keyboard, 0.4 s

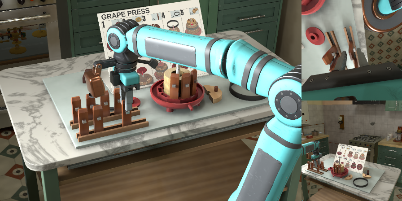R -69 808 1319, 0 100 0, 39 0 -92, 32. Camera 914, 0 52 86, 100 -1 0

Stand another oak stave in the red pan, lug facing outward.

> x32
